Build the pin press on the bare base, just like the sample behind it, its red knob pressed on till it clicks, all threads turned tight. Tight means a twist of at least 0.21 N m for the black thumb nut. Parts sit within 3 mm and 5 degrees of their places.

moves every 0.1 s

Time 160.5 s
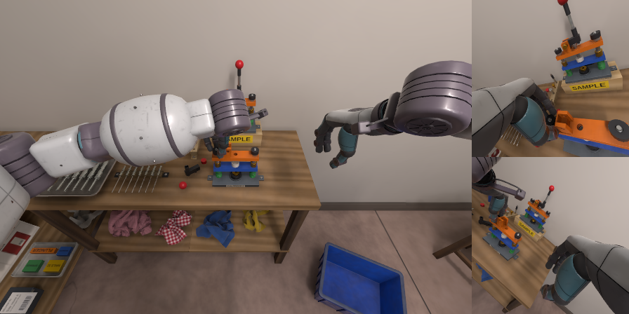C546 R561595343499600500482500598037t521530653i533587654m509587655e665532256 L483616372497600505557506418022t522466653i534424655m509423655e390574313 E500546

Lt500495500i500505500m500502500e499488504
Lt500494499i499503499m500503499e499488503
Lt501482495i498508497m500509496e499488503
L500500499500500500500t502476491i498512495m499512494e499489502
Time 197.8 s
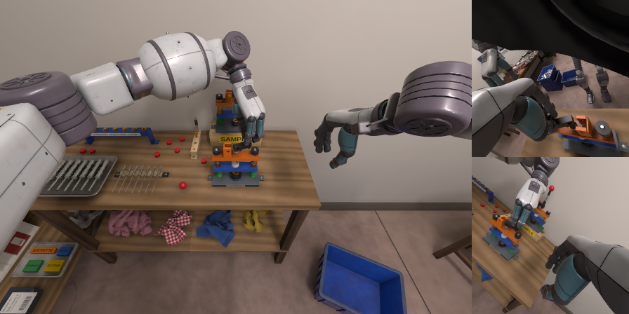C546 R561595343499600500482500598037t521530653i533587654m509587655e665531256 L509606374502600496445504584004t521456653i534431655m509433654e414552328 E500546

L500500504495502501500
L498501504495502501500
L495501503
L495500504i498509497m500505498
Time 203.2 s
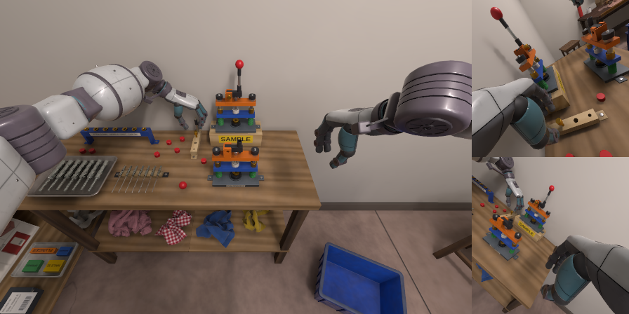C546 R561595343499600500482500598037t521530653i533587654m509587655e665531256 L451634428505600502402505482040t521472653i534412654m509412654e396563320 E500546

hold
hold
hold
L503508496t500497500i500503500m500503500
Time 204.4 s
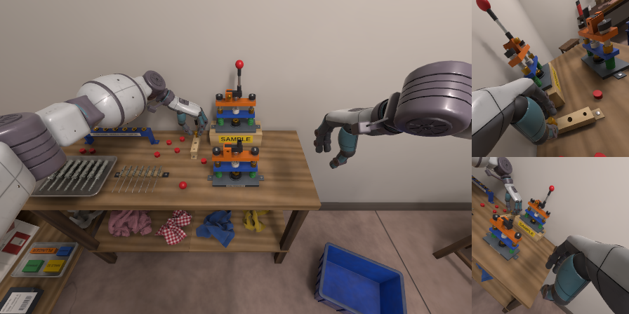C546 R561595343499600500482500598037t521530653i533587654m509587655e665531256 L453641426505600502402506482020t522464653i534425655m509422654e395566318 E500546

Lt500496500i500505500m500504500
Lt500496500i500505500m500504500
Lt500496500i500505500m501504500
Lt500496500i500505500m501504500
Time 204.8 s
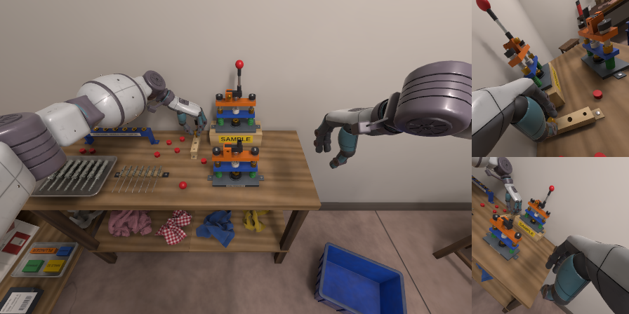C546 R561595343499600500482500598037t521530653i533587654m509587655e665531256 L453641426505600502402506482009t522459653i534431655m509427654e395566318 E500546

Lt500496500i500505500m500505500
Lt499500500i500503500m499500500
Lt500496499i499502499m499501499
Lt501492497i499503498m500503498
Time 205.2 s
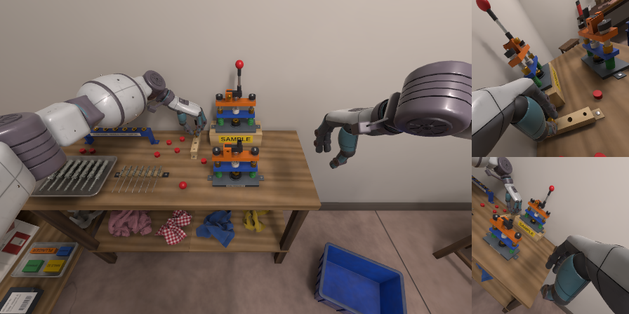C546 R561595343499600500482500598037t521530653i533587654m509587655e665531256 L453641426505600502402506482007t521458653i534434655m509429654e395566318 E500546

Lt501491497i499503498m500504498
Lt501494499i499502499m500503499
L500496500i499503499m500504499
L500490500t500494499
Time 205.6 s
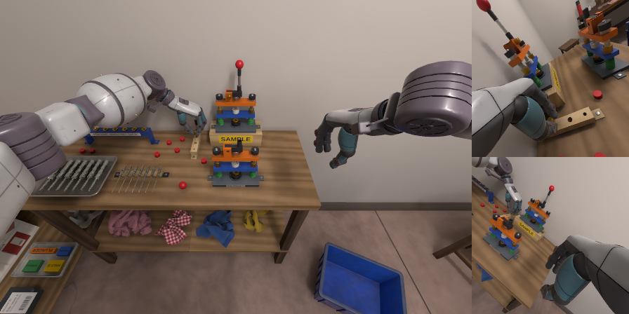C546 R561595343499600500482500598037t521530653i533587654m509587655e665531256 L453641426505600502402506482005t522457653i534433654m509429654e395566318 E500546

L500483499i499504499
L500480498
L502478490503499499500
L506477478508498497500
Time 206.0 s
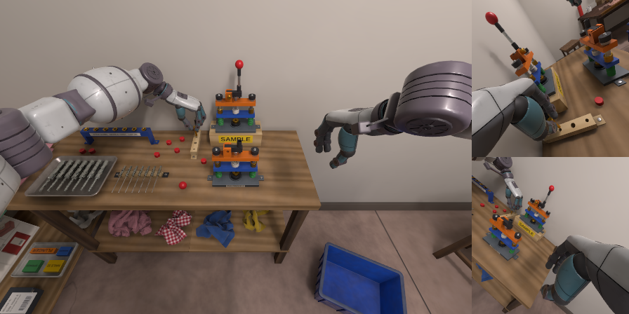C546 R561595343499600500482500598037t521530653i533587654m509587655e665531256 L453633423506600505402506481005t522457653i534434655m509429655e390563317 E500546

L508477466512497496500t501492498e441492464
L510477459516496495500t501491497m500505497e439492458
L512479456518496494500t501490497i499505498e443494455
L513480453521496493500e447496452
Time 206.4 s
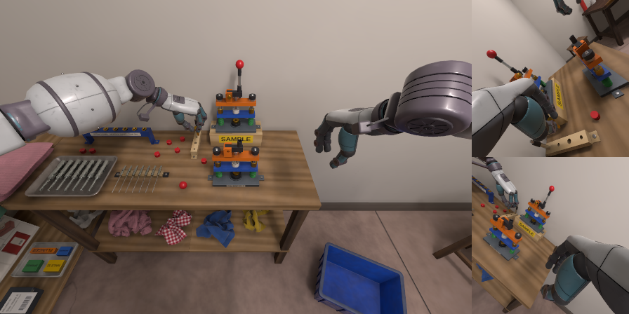C546 R561595343499600500482499598037t521530653i533587654m509587655e665531256 L458623409510595528404517479005t522456653i534434654m509429654e368560301 E500546

L514480451523495492500m499505498e451494450
L513483455522495493500e461487458
L511488465518497495500e474487471
L509492474514498496500e483495479
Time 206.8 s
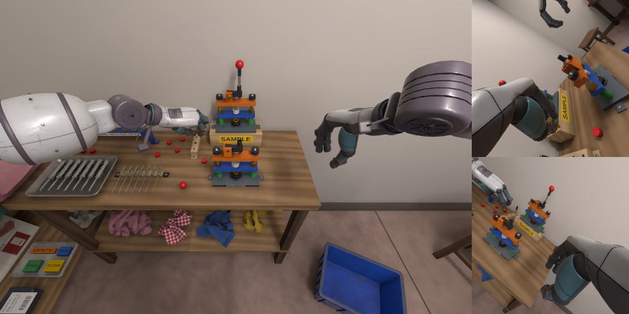C546 R561595343499600500482499598037t521530653i533587654m509587655e665531257 L463616395515582555407530480004t522456653i534434654m509429654e352555285 E500546

L509494478512498496500e487514478
L508494478511498497500e490530476
L507495480511498498500e492538475
L506496481510498498500e495539476
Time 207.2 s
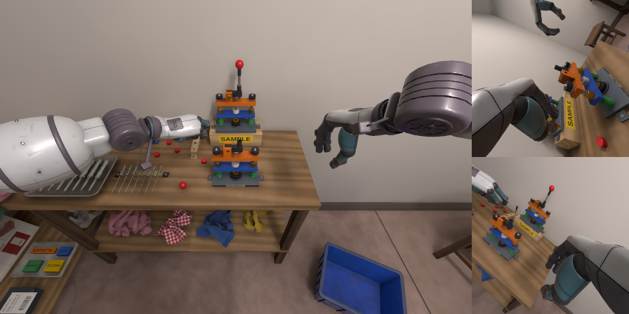C546 R561595343499600500482500598037t521530653i533587654m509587655e665531256 L466614386516573567408536482004t522456653i534434654m509429654e348564276 E500546

L506495483510498498500
L506496484511498498500
L506497484511498498500
L507497482511498498500
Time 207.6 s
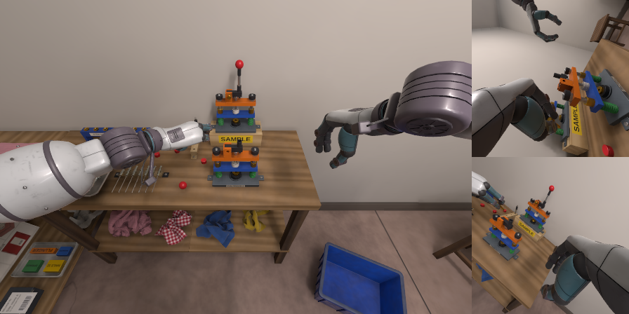C546 R561595343499600500482500598037t521530653i533587654m509587655e665531256 L469612380516562577410541485004t522456653i534434654m509429654e347579266 E500546

L507496481512498499500
L508497480512497499500
L509497480512497498500
L509498479513497498500
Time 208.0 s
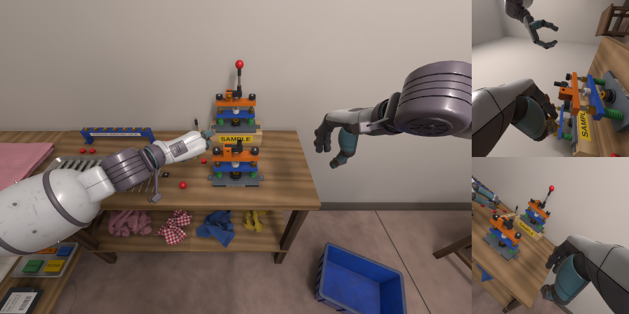C546 R561595343499600500482500598037t521530653i533587654m509587655e665531256 L472610372514549586411545489004t522456653i534434654m509429654e350596256 E500546

L511499477514497499500
L512499475515496499500
L513499474515496499500t500491497i499504499
L515501472516496499500
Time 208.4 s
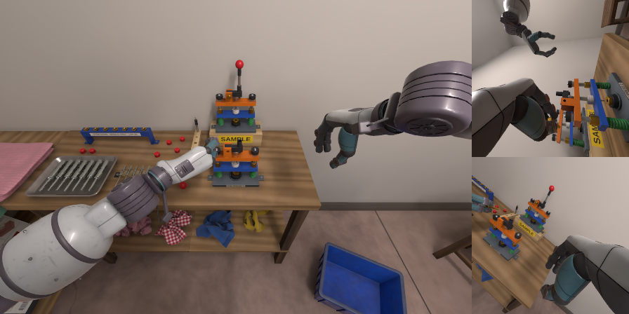C546 R561595343499600500482500598037t521530653i533587654m509587655e665531256 L477608362510531595412547494004t522456653i534434655m509429654e359616240 E500546

L520504469518496499500
L524506466519496498500
L527511469518496499500
L530517477516496500500
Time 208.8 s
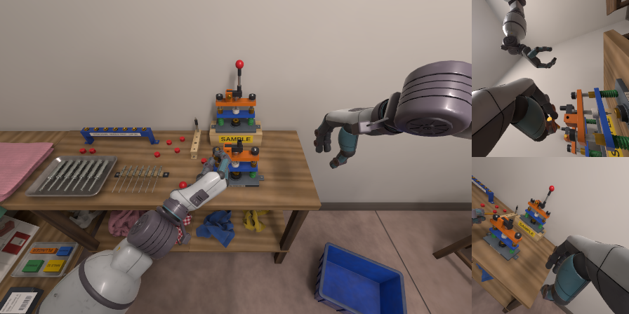C546 R561595343499600500482500598037t521530653i533587654m509587655e665531256 L486610350506507600413549502004t522456653i534434655m509429654e382640217 E500546

L529521488513496500500
L522518500509497499500
L513511508506499499500
L505505507
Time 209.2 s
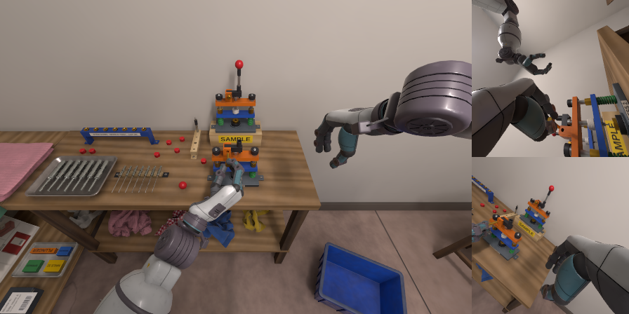C546 R561595343499600500482499598037t521530653i533587654m509587655e665531256 L494616350503495600413549505004t522456653i534434655m509429654e407652203 E500546

hold
L499500500
hold
hold
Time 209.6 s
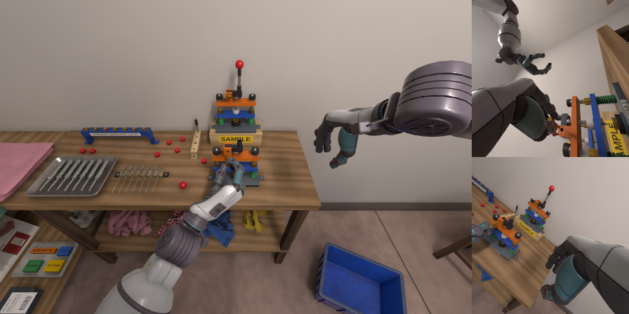C546 R561595343499600500482500598037t521530653i533587654m509587655e665531256 L494616350503495600413549505004t522456653i534434655m509429654e408653204 E500546

L500500503498498501500
L500499506495497501500
L500499508495497500500
L500500509
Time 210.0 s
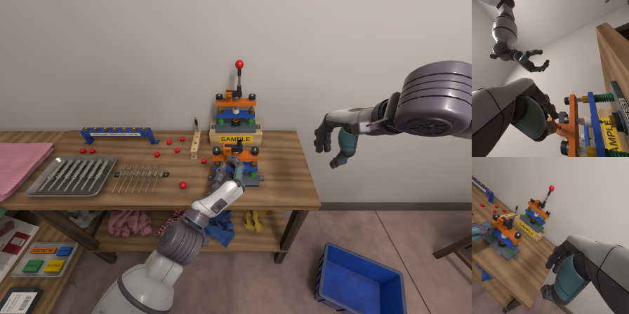C546 R561595343499600500482500598037t521530653i533587654m509587655e665531256 L494617352500500600413549500004t522456653i534434655m509429654e406652207 E500546

L500500515
L500499521t499491497
L500500523
L500500521
